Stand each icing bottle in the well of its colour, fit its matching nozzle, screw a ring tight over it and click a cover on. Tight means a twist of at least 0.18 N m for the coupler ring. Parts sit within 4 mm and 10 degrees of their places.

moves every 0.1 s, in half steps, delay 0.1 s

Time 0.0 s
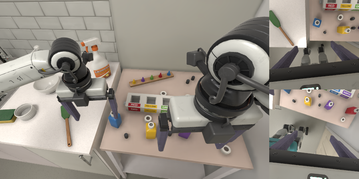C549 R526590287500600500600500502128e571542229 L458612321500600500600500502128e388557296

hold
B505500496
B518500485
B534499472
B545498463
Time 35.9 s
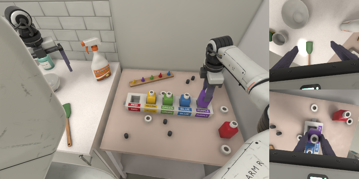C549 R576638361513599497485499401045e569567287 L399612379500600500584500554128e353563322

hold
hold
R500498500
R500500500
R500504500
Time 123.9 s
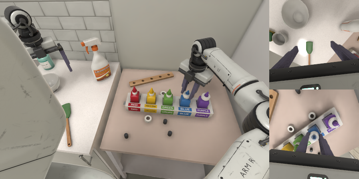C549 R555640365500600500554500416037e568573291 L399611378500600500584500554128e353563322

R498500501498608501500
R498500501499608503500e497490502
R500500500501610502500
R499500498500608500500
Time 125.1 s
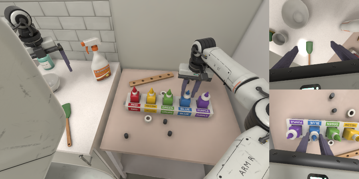C549 R555640365500600500406501533037e567570291 L399611378500600500584500554128e353563322

R498500501501608502500
R498500501501608502500
R498500501501608502500e498492501
R498500501501608502500
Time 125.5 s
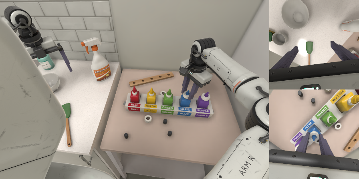C549 R555640365501600500461500592037e567570291 L399611378500600500584500554128e353563322

R498500501500608500500
R500500500500608500500
R500500500501608502500e499490498
R500500500501608502500
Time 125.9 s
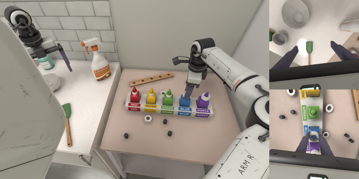C549 R555640365500600500541500591037e566568291 L399612378500600500584500554128e353563322

R498500501500602500511
R498500501500562500500
R500500500500522500500
hold
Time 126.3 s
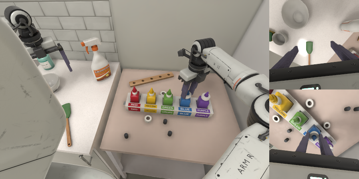C549 R555641365500600500589500545038e566567291 L399611378500600500584500554128e353563322

hold
hold
hold
R500500500500454500500
R500500500500408500500
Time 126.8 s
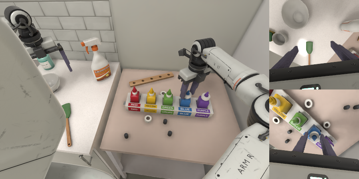C549 R555641365500600500590500543048e566567291 L399611378500600500584500554128e353563322

R500500500500392500500
R500500500500392500500
R500500500500392500500
R500500500500392500500e500500500
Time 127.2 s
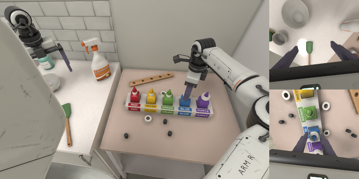C549 R555640365500600500536500593048e566569291 L399611378500600500584500554128e353563322

R500500500500392500500
R500500500500392500500
R500500500500392500500
R500500500500392500500
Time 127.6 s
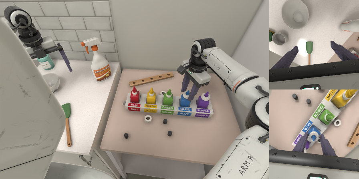C549 R555641365500600500456500590048e567570291 L399611378500600500584500554128e353563322

R500500500500392500500
R500500500500392500500
R500500500500392500500e501498497
R500500500500392500500
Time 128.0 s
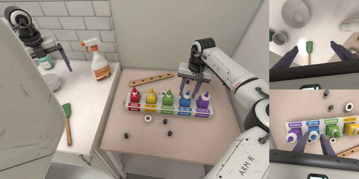C549 R555640365500600500404500528048e567571291 L399611378500600500584500554128e353563322

R500500500500392500500
R500500500500392500500
R500500500498392501500
R500500500498392501500
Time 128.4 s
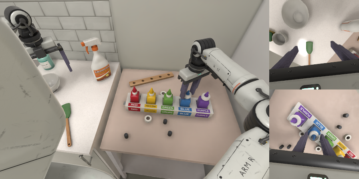C549 R555640365500600500414501448048e567572291 L399611378500600500584500554128e353563322

R500500500501390502500
R500500500500392500500e501498497
R500500500500392500500
R498500501500392500500
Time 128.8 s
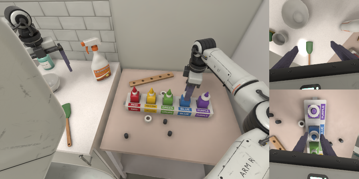C549 R555641365500600500480500402048e567573291 L399611378500600500584500554128e353563322

R502502499500392500500
R502500499500392500500
R500500500500392500500
R498500501500392500500
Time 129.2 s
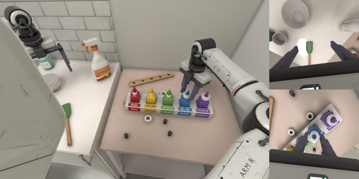C549 R555641365500600500559500419048e568574291 L399611378500600500584500554128e353563322

R500500500500392500500e500500500
R500500500500400500500
R500500500500438500500
R500500500500478500500
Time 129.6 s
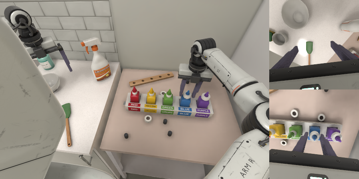C549 R555640365500600500599500486048e568575291 L399611378500600500584500554128e353563322

hold
R500500500500500500475
hold
hold
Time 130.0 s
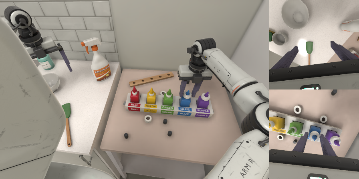C549 R555640365500600500600500496048e568575291 L399611378500600500584500554128e353563322

hold
R500500500500508500500
R500500500500546500500
R500500500500588500500
